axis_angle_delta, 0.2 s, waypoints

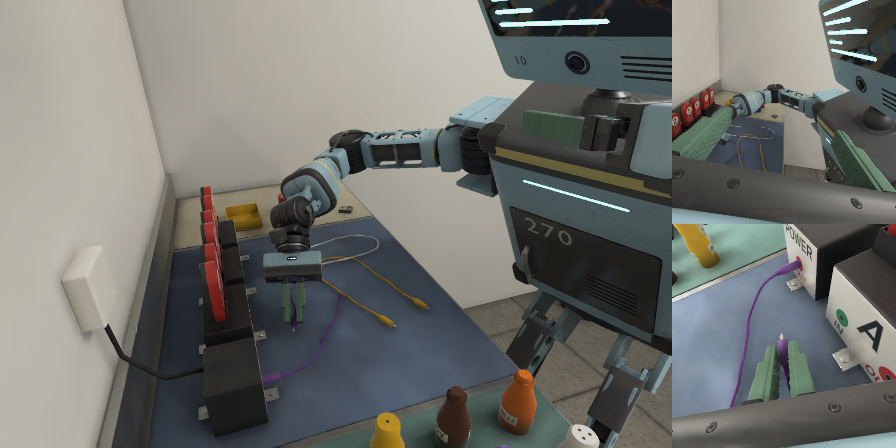R 569 -254 45, 41 65 -64, 85 -53 1, 11. L 407 109 437, -30 -95 -7, -95 30 -4, 110. Base. Camera 821 298 527, -49 -75 -44, -83 56 -5

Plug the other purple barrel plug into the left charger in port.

right position: 0.4 0.2 0.9; rotation: 0.03 -0.04 -1.00 10.6; gripper: 0.0
left position: 0.0 0.0 0.0
base: 0.0 0.0 0.0
